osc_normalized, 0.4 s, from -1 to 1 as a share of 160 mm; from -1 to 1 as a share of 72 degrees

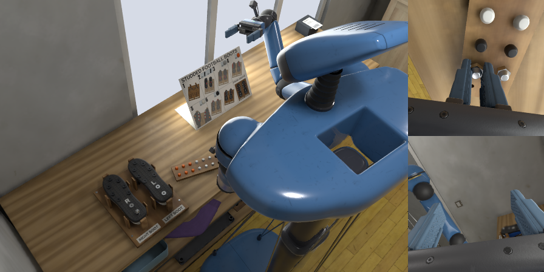R 565 -167 1445, -26 96 13, 93 29 -24, 94. L 429 -66 836, 0 0 -100, 97 -23 0, 17. Base. Camera -356 683 2388, 49 -38 -79, -57 -82 4

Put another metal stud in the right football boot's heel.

[0.000, 0.000, 0.000, 0.000, 0.000, 0.000, -1.00, -0.005, 0.077, 0.198, -0.001, -0.001, 0.058, 1.00, 0.000, 0.000, 0.000]
